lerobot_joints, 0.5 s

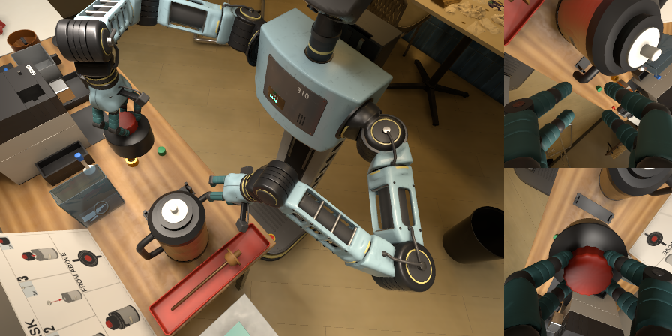R joints 110 41 -84 88 -75 110 -157, 484 -192 398, -1 -1 -100, 88 47 -1, 32, tips 19 -24 130, 19 24 130, -19 25 130, -19 -25 130. L joints 69 54 -59 130 -91 75 31, 394 58 293, 16 -52 -84, 70 -54 47, 34, tips 19 25 131, 19 -25 131, -19 -24 131, -19 25 131. Torso joints 706. Base. Camera 587 303 976, -38 -32 -87, -74 66 8
{"right_j1.pos": 109.5, "right_j2.pos": 40.8, "right_j3.pos": -83.6, "right_j4.pos": 88.3, "right_j5.pos": -75.1, "right_j6.pos": 109.7, "right_j7.pos": -157.3, "right_grip.pos": 28, "right_thumb_x.pos": 18.7, "right_thumb_y.pos": -23.9, "right_thumb_z.pos": 130.4, "right_index_x.pos": 18.6, "right_index_y.pos": 24.0, "right_index_z.pos": 130.5, "right_middle_x.pos": -18.6, "right_middle_y.pos": 24.7, "right_middle_z.pos": 130.2, "right_ring_x.pos": -18.6, "right_ring_y.pos": -24.5, "right_ring_z.pos": 130.1, "left_j1.pos": 69.5, "left_j2.pos": 53.7, "left_j3.pos": -59.4, "left_j4.pos": 130.4, "left_j5.pos": -90.8, "left_j6.pos": 75.0, "left_j7.pos": 31.0, "left_grip.pos": 31, "left_thumb_x.pos": 19.0, "left_thumb_y.pos": 25.1, "left_thumb_z.pos": 131.1, "left_index_x.pos": 18.6, "left_index_y.pos": -25.3, "left_index_z.pos": 131.5, "left_middle_x.pos": -18.6, "left_middle_y.pos": -24.5, "left_middle_z.pos": 131.2, "left_ring_x.pos": -18.6, "left_ring_y.pos": 24.7, "left_ring_z.pos": 131.2, "t1.pos": 705.8, "forward.pos": 0.0, "left.pos": 0.0, "turn_left.pos": 0.0}

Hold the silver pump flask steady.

{"right_j1.pos": 109.2, "right_j2.pos": 20.2, "right_j3.pos": -84.6, "right_j4.pos": 76.3, "right_j5.pos": -75.1, "right_j6.pos": 105.3, "right_j7.pos": -160.7, "right_grip.pos": 15, "right_thumb_x.pos": 17.4, "right_thumb_y.pos": 1.3, "right_thumb_z.pos": 120.5, "right_index_x.pos": 24.6, "right_index_y.pos": -16.0, "right_index_z.pos": 107.5, "right_middle_x.pos": -12.6, "right_middle_y.pos": -16.3, "right_middle_z.pos": 106.2, "right_ring_x.pos": -12.6, "right_ring_y.pos": 16.4, "right_ring_z.pos": 104.3, "left_j1.pos": 79.9, "left_j2.pos": 37.5, "left_j3.pos": -74.3, "left_j4.pos": 135.7, "left_j5.pos": -112.7, "left_j6.pos": 91.7, "left_j7.pos": 27.3, "left_grip.pos": 31, "left_thumb_x.pos": 19.0, "left_thumb_y.pos": 24.4, "left_thumb_z.pos": 131.0, "left_index_x.pos": 18.6, "left_index_y.pos": -25.4, "left_index_z.pos": 131.4, "left_middle_x.pos": -18.6, "left_middle_y.pos": -24.7, "left_middle_z.pos": 131.2, "left_ring_x.pos": -18.6, "left_ring_y.pos": 24.5, "left_ring_z.pos": 131.1, "t1.pos": 705.5, "forward.pos": -0.1, "left.pos": 0.0, "turn_left.pos": 0.0}
